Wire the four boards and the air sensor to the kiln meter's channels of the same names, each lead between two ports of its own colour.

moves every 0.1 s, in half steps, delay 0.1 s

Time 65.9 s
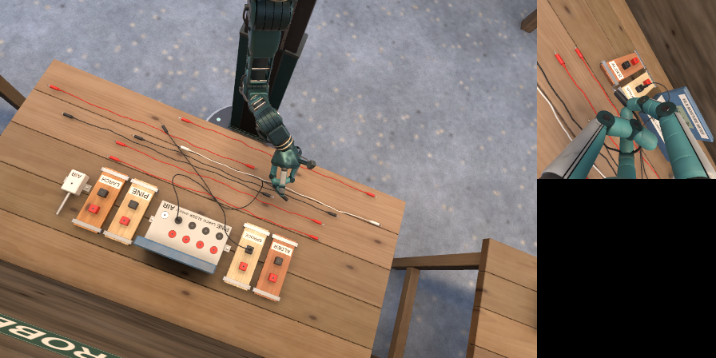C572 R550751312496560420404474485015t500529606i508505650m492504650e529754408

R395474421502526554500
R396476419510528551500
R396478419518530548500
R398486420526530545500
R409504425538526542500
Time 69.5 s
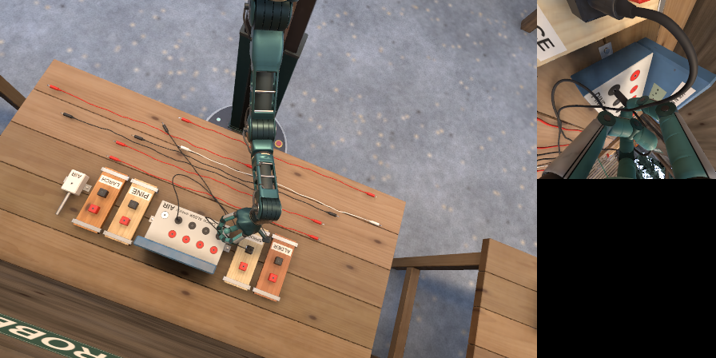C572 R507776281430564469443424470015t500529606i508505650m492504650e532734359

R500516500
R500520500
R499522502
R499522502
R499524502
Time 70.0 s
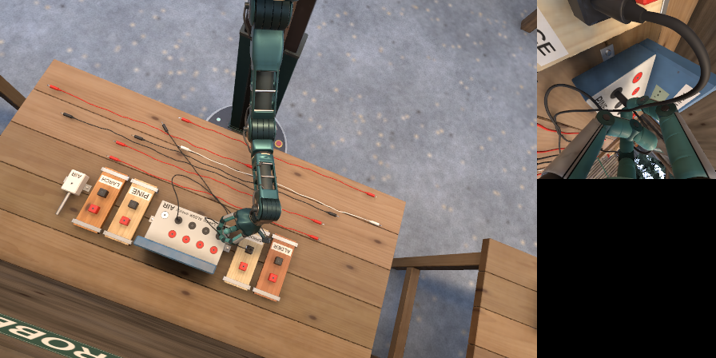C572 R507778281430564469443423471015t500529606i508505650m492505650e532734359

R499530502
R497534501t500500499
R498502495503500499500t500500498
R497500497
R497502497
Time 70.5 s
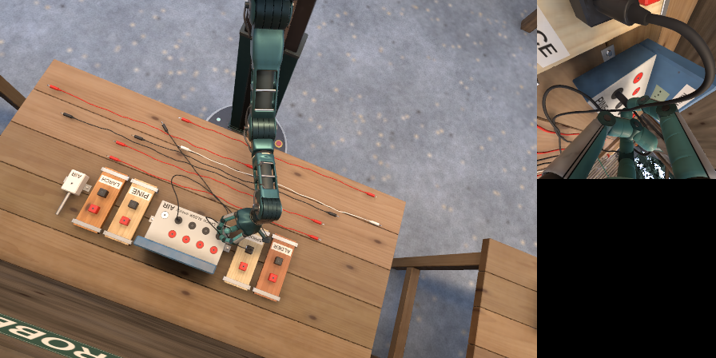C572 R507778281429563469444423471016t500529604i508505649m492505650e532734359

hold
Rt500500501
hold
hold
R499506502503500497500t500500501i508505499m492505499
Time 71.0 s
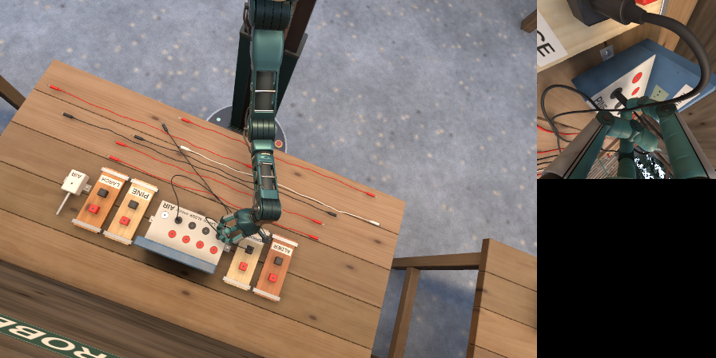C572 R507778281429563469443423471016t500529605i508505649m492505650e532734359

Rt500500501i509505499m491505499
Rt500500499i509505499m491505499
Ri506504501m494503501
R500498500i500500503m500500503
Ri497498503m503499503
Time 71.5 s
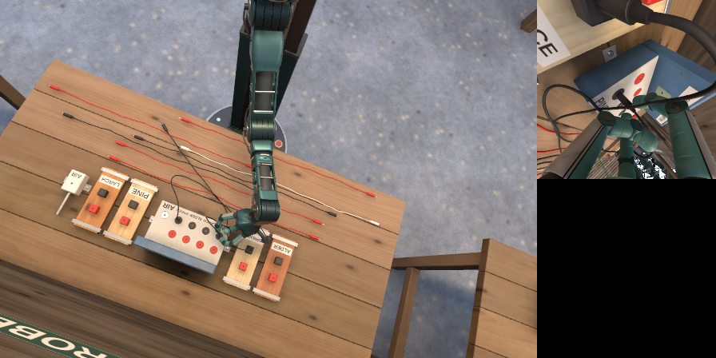C572 R507778281430565470443424470030t500529605i517510649m483510650e532734359

Rt500500501i496498503m503498503
hold
Rt500500502
hold
hold
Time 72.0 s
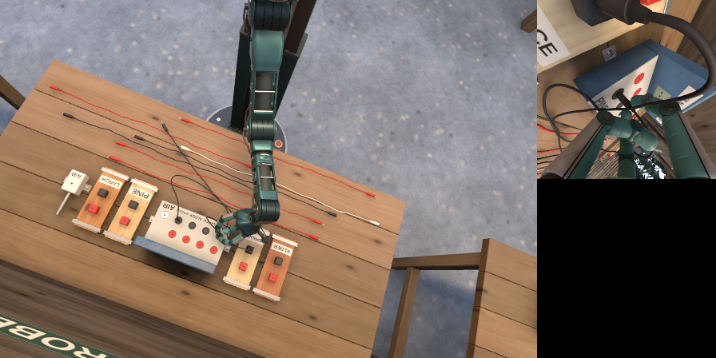C572 R507778281430565470443424470025t500529606i514508652m486508653e532734359

hold
hold
R513482506
R527462513
R544440520494498499500
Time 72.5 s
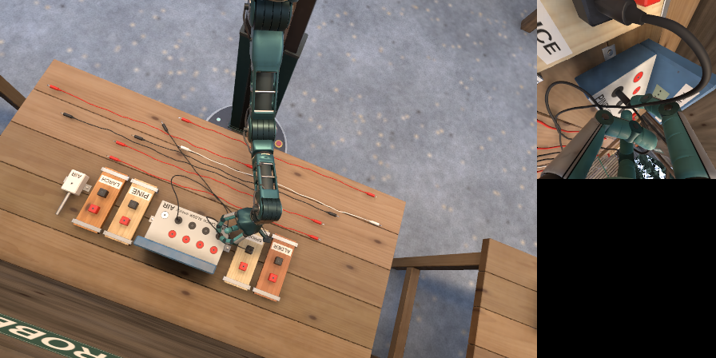C572 R509774283430565469443424470025t500529607i514508652m486508653e533734360

R554424527487496500500
R551422537473482505500
R537430550466466511500
R495450577473458525500
R455470603487456538500
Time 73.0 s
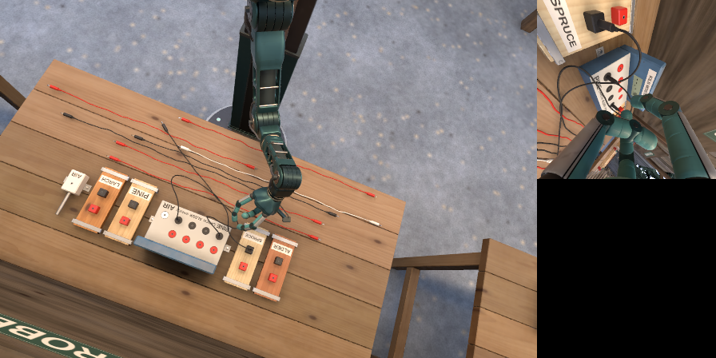C572 R520757291435553446451416476025t500529607i514508652m486508653e537742372

R431492612505458546500
R420504607519464550500
R420510598529470553500
R424512593536472552500
R426510589541474550500
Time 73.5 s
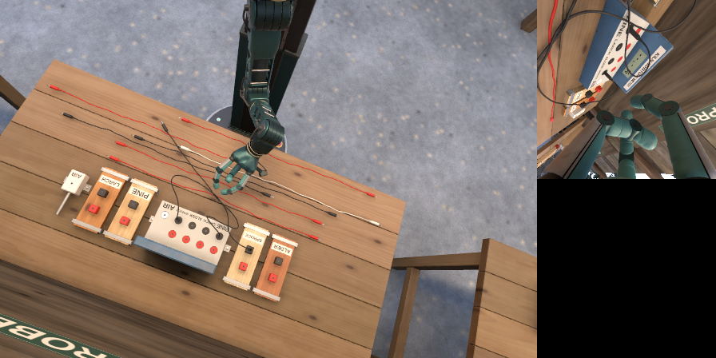C572 R502755318440535428500410456024t500529607i514508652m486508653e529754405

R426510589547478546500
R428510586551482543500
R429510584552486539500
R430508585557490535500
R430508585561494530500
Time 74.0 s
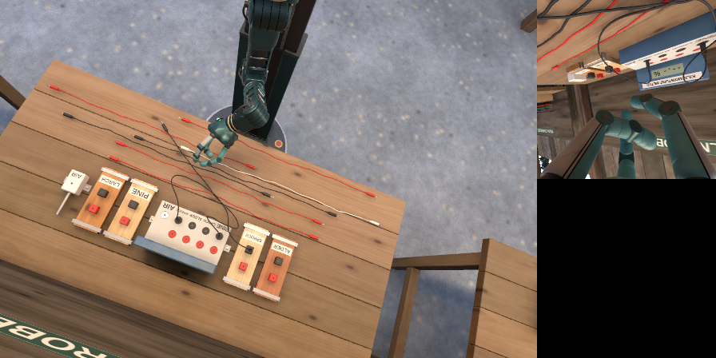C572 R481758344438545436542450424024t500529607i514508652m486508653e529753426

R431512583563500525500
R431516578566504519500
R434522571567506513500
R440530565567508507500
R452544551568508500500
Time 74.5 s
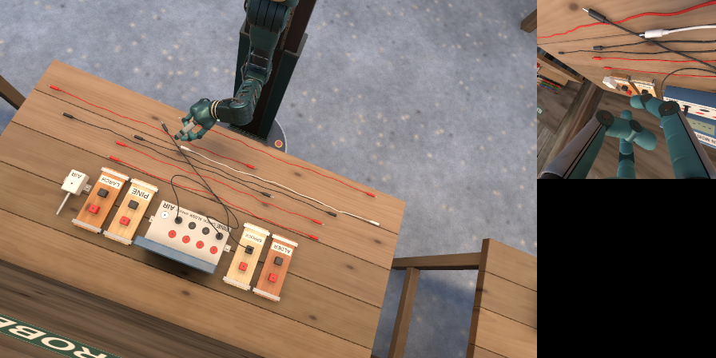C572 R464763365430565470545507411025t500529607i514508652m486508653e531753425

R463554533568504496500
R474562519568500491500
R483564508566496486500
R488564503565496483500
R488560503563496483500
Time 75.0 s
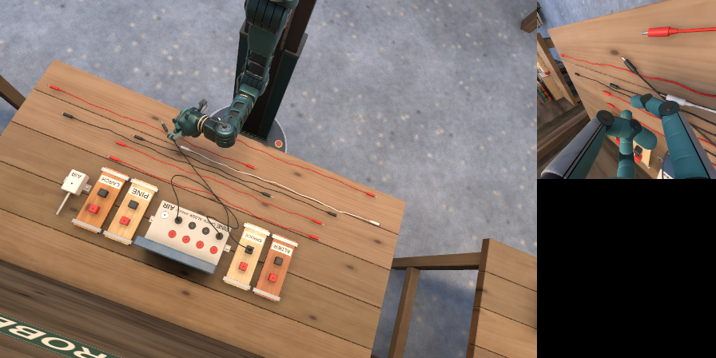C572 R458780372437576514549553430025t500529607i514508652m486508653e527754412

R489550504555498486500
R492540503545498488500
R495528502534500489500
R495518502521500492500
R497510503511500496500
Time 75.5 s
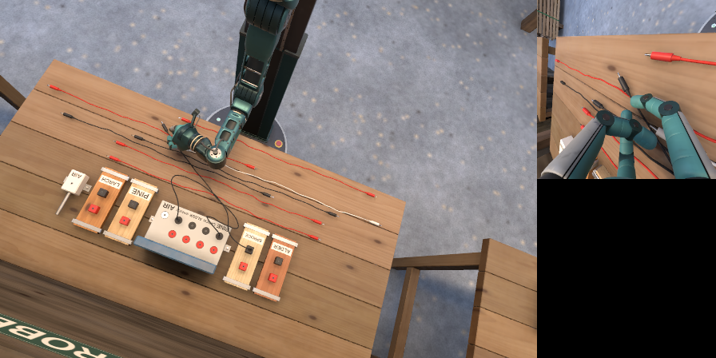C572 R456789373445572542556569455024t500529607i514508652m486508653e523753402

hold
hold
R489504510
R476506520
R471508524
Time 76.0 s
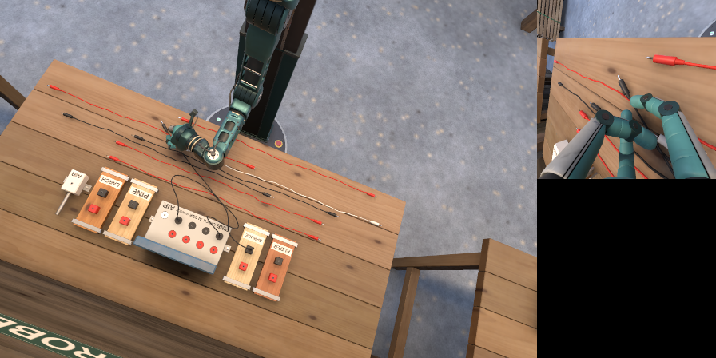C572 R453790376445572543557569456025t500529607i514508652m486508653e522753403

R471508524
R476512520
R484514515
R498510510
R509504509
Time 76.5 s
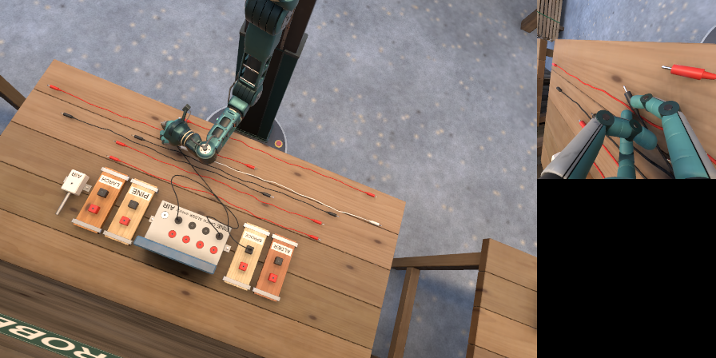C572 R448793381445572543557569455025t500529607i514508652m486508653e522753405

R517502510
R521500512
R518492504
R516484490
R527482470
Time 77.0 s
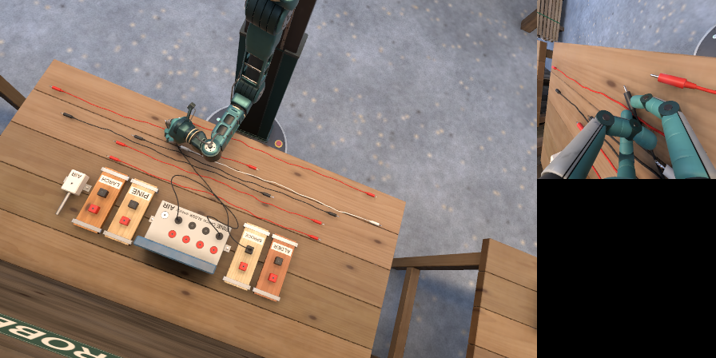C572 R453792381445572543556569455024t500529607i514508652m486508653e524754407

R539484458
R530492472
R511498490
hold
hold
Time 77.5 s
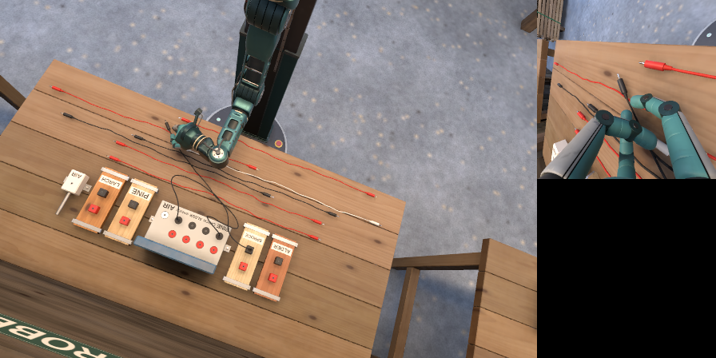C572 R458790376445572543556570456024t500529607i514508652m486508653e524754405

R500500500
hold
R492502503501502498500
R474506512499508497500
R466512517498508499500
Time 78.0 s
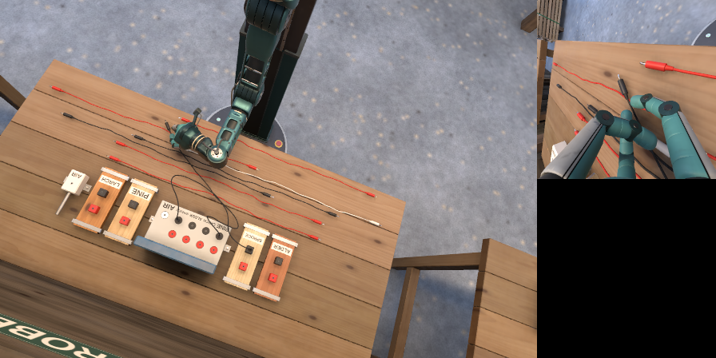C572 R457790376446572543556569455024t500529607i514508652m486508653e524753404

R473516516500504500500
R484518510
R495520506
R499516502
hold
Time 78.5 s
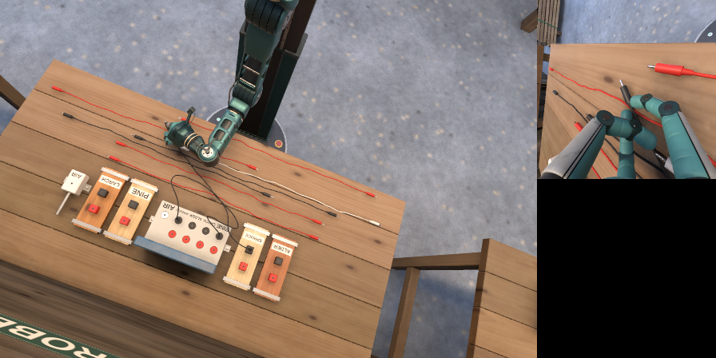C572 R452794379447572545555569453023t500529607i513507652m487508652e522753403

Ri502501501
Ri504502502m497502502
Ri505503503m495503503
Ri483490489m518490489
Rt500500498i482490488m518490488
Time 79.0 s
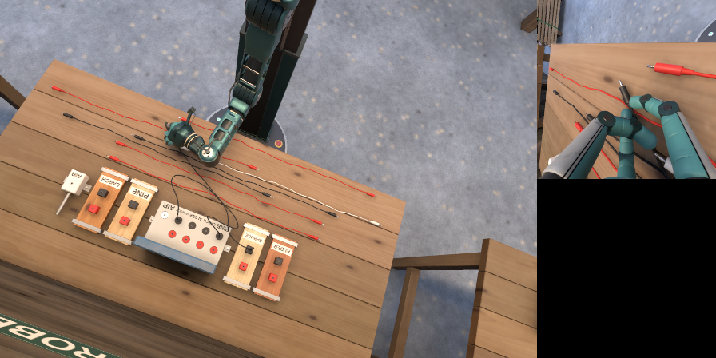C572 R452795379447572545555569453019t500529607i510506651m490506651e522753403

Rt500500499i485491490
Ri489494492m512494492
Rt500500501i489494493m511495493
Rm511495493
Ri490494494m511495493
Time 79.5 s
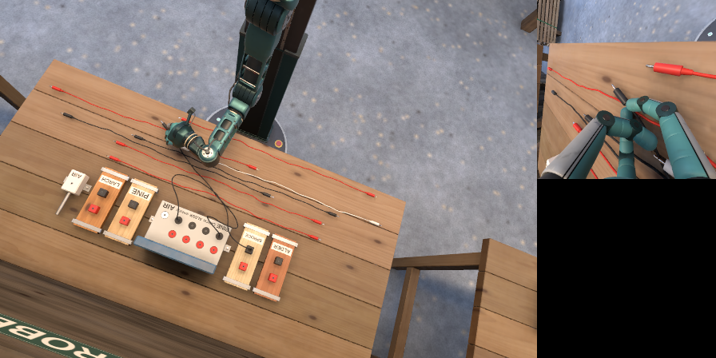C572 R452795380448573545555569453015t500529606i508504649m492505649e522753403

hold
hold
hold
hold
Rt500500498i509505499m491505499
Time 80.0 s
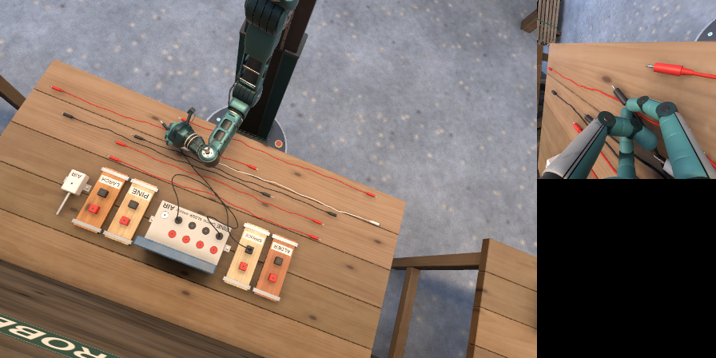C572 R452795380448573545555569453015t500529606i508504649m492505649e522753403

Rt500500499
Ri509505499m491505499
Rt500500501i510506500m490506500
Ri510506502m490506502
Rt500500501i508505504m491505504
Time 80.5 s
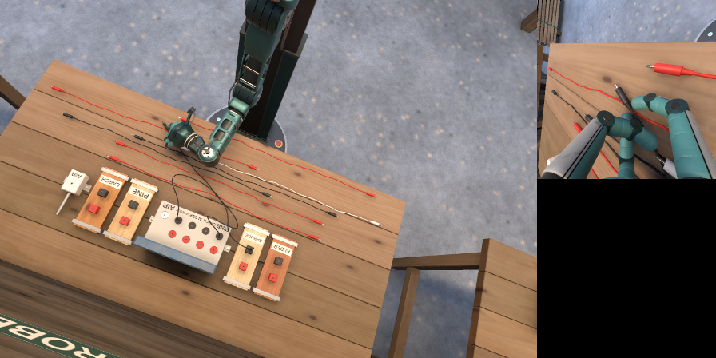C572 R452795380447572545555569453030t500529606i517510646m483510646e522753403

Ri502501505m497502505
Ri494497503m505497503
Ri491495501m509495501
hold
Ri500500498m500500499
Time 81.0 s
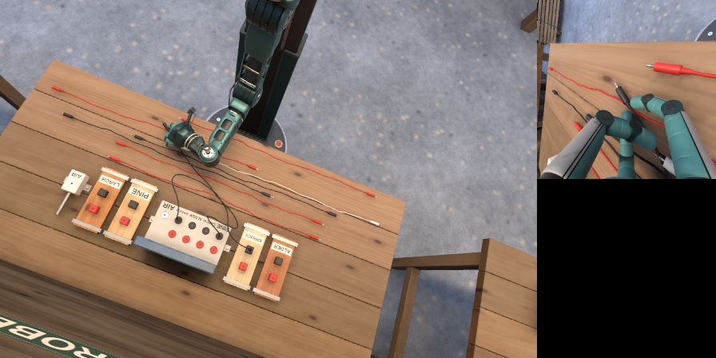C572 R452795379448573545555569453020t500530606i511506649m489506649e522753403

Ri505503498m495503499
Ri509505498m491505499
Ri510506500m489507501
R500498500t500500499i510506502m488507503
R501486498i507504505m490506505
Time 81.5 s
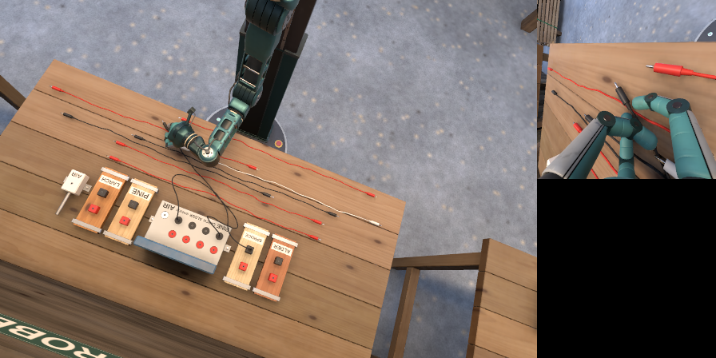C572 R452795380448573545555569453031t500530606i518511646m482510647e522753403

R505476494i498499503m498501504
R520474481t500500501i493496502m506497502
R535480472i493496501m508495501
R525490479i495497502m507496501
hold
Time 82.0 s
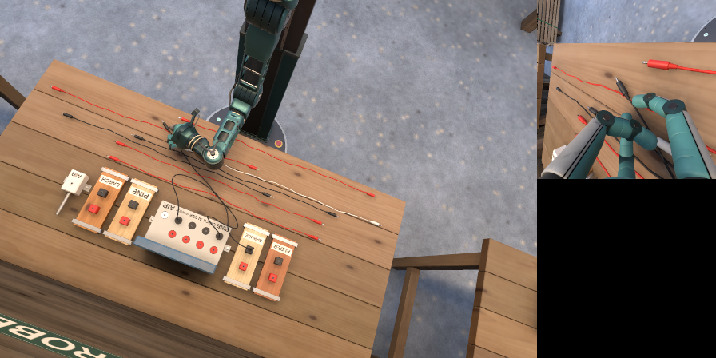C572 R457790375447573545555569453028t500530606i515509651m484509652e522753402

R500500500
hold
R500500500
hold
hold
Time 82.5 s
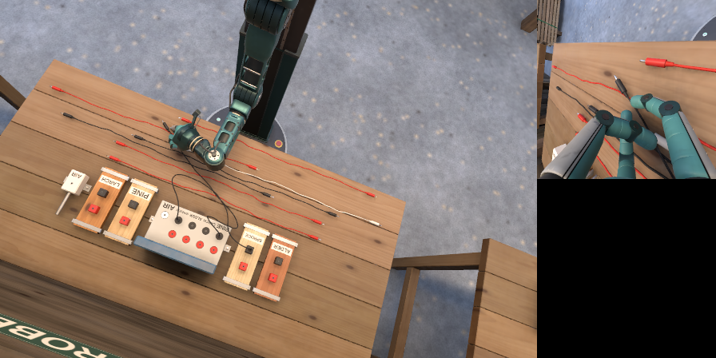C572 R457790375448573545555569453025t500529607i514508652m486508652e522753401

hold
hold
hold
hold
hold
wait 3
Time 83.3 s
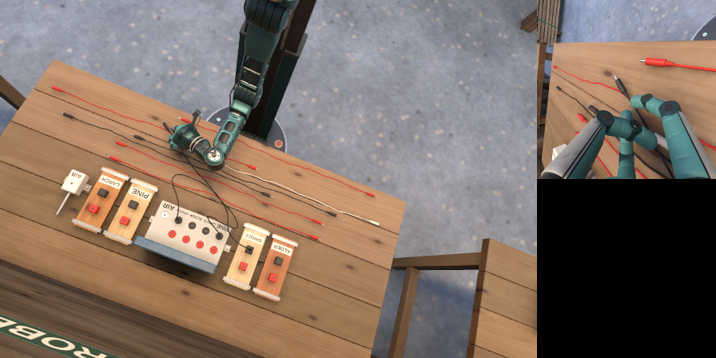C572 R457790375448573545555569453025t500529607i514508652m486508652e522753401

R483504514500508500500
R466510526501516503500
R469516525
R479518517500504500500
R491520509
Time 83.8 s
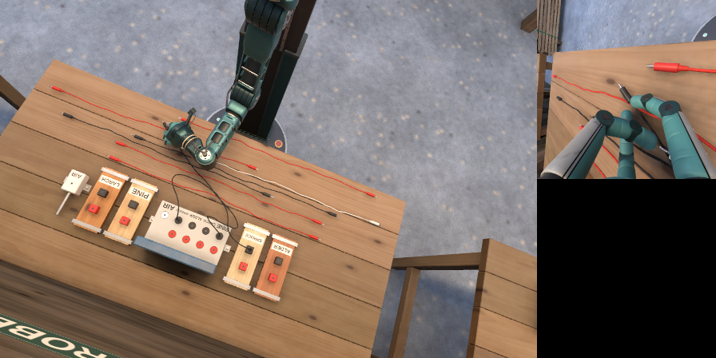C572 R451793380451572549551569449025t500530607i514508652m486508652e520753400

R497518503
R500510500
Ri501501502m499500502
Ri503501503m498501503
Ri504502503m497502503
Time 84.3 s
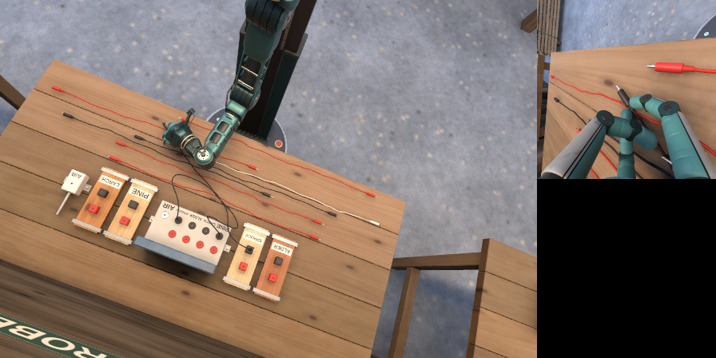C572 R451794380450572549551570449022t500530607i512507652m488507652e520752400

Ri505503503m495503503
Rt500500499i493496498m506496499
Ri482490488m518490488
hold
Ri487493491m513493491
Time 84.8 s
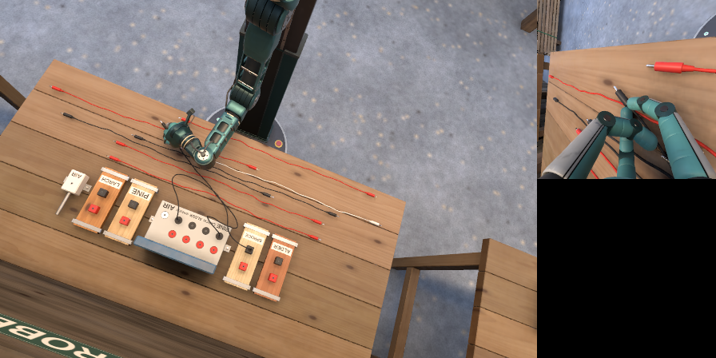C572 R451795380451572549551569449016t500530606i508504650m491505651e520753400

Ri489494493m512494492
Rt500500501m512494493
Ri490495494m513494493
hold
hold
